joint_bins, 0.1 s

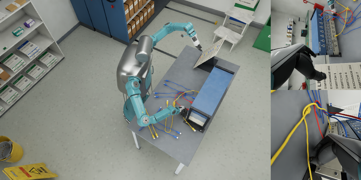R joints 55 53 -74 103 41 -31 -22, 543 -209 815, 54 -18 -82, 30 95 -1, 14, tips 15 26 125, 15 68 126, 6 44 74. L joints 92 66 -51 107 84 -76 -33, 538 326 1181, 50 27 -82, -48 88 0, 46, tips 15 -5 124, 15 -88 126, 6 -44 74. Torso joints 294. Base. Camera 455 -1017 2526, -22 47 -85, 95 30 -9

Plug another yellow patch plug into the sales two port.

127 132 128 131 129 130 127 36 128 128 128 128 128 128 128 128 128 128 128 128 128 128 128 128 121 128 128 128 128 128 128 128 128 128 128 128 128 128
